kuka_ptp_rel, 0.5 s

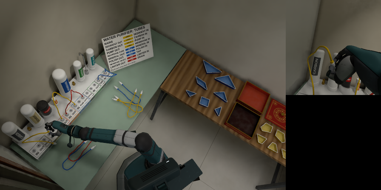R joints -42 16 105 -22 33, 545 476 270, 31 71 -63, 81 15 57, 0, tips 21 34 107, 19 58 108, 6 35 94. Torso joints 480. Base. Camera -12 351 1580, 32 -33 -89, -56 -82 11

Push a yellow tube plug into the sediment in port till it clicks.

PTP_REL {A1 -0.95, A2 -6.08, A3 -1.56, A4 -1.82, A5 -21.87}
